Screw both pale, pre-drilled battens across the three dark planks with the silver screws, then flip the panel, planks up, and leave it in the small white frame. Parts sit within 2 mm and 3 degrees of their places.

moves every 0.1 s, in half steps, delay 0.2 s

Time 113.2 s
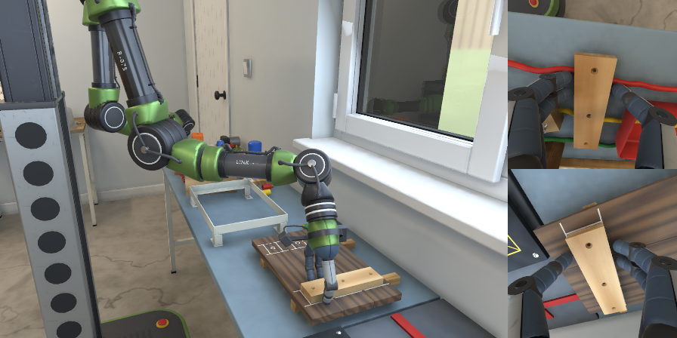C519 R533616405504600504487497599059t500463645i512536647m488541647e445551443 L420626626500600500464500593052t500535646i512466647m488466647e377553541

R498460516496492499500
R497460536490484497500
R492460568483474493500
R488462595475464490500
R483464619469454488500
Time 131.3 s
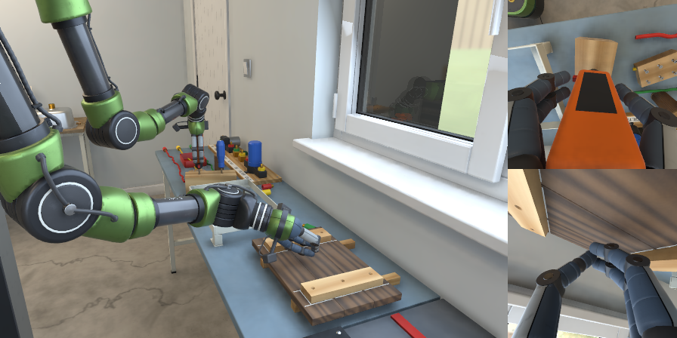C519 R532611432568566533432538563000t500497645i512505646m488506646e429551363 L447596570500600500485500599056t500537645i512464646m488463647e408550477

Lt500495500i500505500m500505500
Lt500495500i500505500m500505500
Lt500495500i500505500m500505500
Lt500495500i500505500m500505500
Lt500495500i500505500m500505500
Lt500498500i500505500m500505500
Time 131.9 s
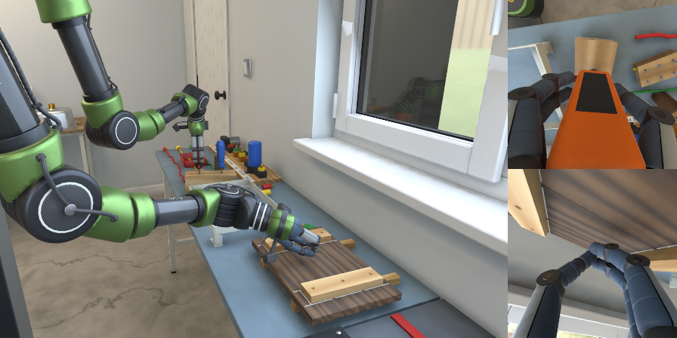C519 R532611432568566533432538563000t500497645i512505646m488506646e429551363 L447596570500600500485500599043t500531646i512470647m488470647e408550477

Lt500501500i500505500m500505500
Lt500499500i500501500m500501500
Lt500485495i500509497m500509497
Lt500470489i500519494m500519494
Lt500462482i500528489m500528489
L498492498t500464483
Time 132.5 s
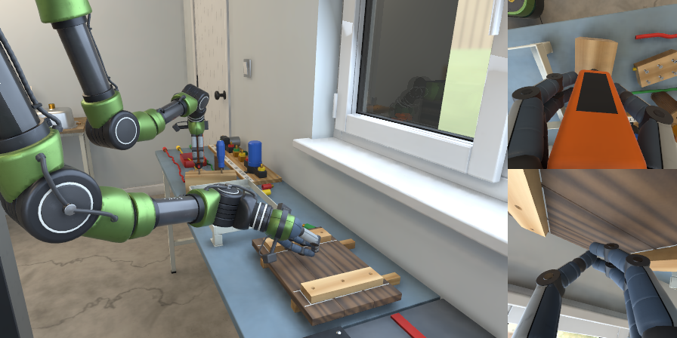C519 R532611432568566533432538563000t500497645i512505646m488506646e429551363 L447596570500600500485500599037t500528645i512474646m488474646e408550477

L498472498i500528489m500528489
L498444498
L500416498
L498396498
L498390498
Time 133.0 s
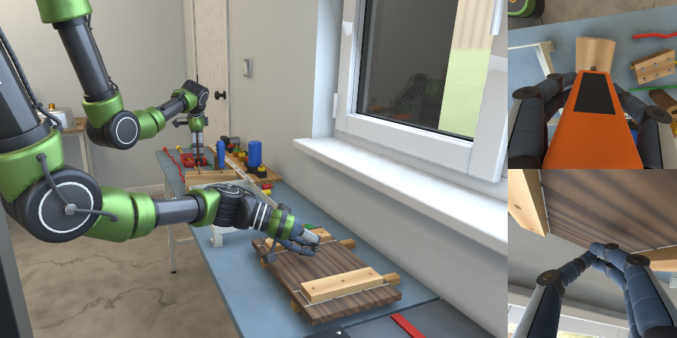C519 R532611432568566533432538563000t500497645i512505646m488506646e429551363 L447589570500600500485500599035t500527644i512474646m488474646e408550478

L498394500
L499416508
L499444520500498502500
L495484546500494502500
L492518572500492500500
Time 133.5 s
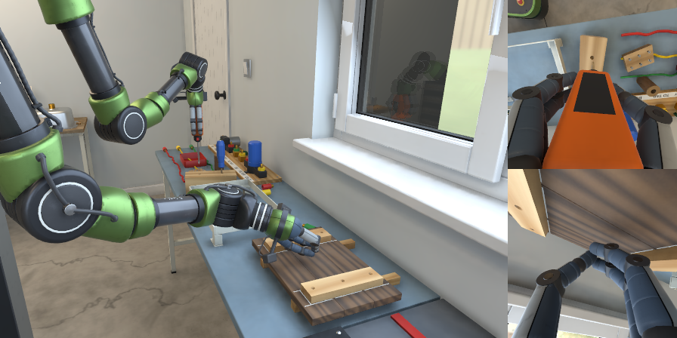C519 R532611432568566533432538563000t500497645i512505646m488506646e429551363 L447569571500600500485500599035t500527644i512474646m488474646e411548483

L490542602500490500500
L489552618500490498500
L488550611502490500500
L490544587502490498500
L492540553
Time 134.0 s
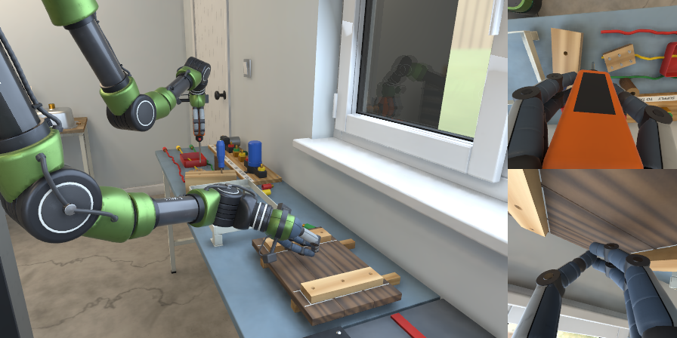C519 R532611432568566533432538563000t500497645i512505646m488506646e429551363 L445576591500600499478501598035t500527644i512474646m488474646e414543496

L497536524
L497524506
hold
hold
hold
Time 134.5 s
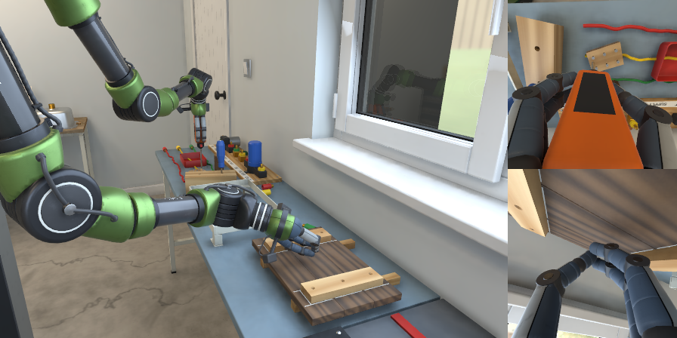C519 R532611432568566533432538563000t500497645i512505646m488506646e429551363 L444585601500600500475500597035t500527644i512474646m488474646e416538504

R498506498 L494506497
R498514498 L491514495
R498520498 L491520495
R500518498 L495518495
R500514498 L496518497
R498512498 L498518498
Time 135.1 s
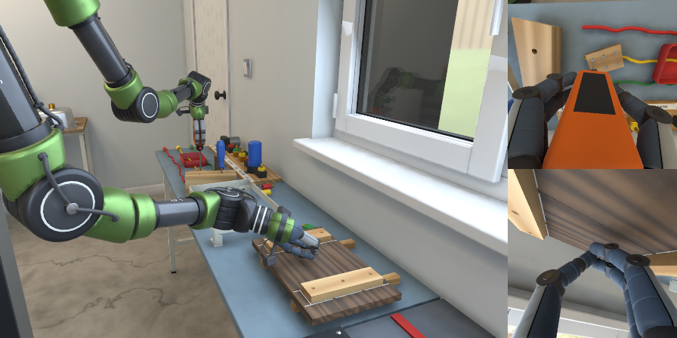C519 R532613432568566533432538563000t500497645i512505646m488506646e430551364 L443588601500600500475500597035t500527644i512474646m488474646e415538503

R498510498
R498508500 L499514496
R500506502
R500508500 L498506498
L499492496
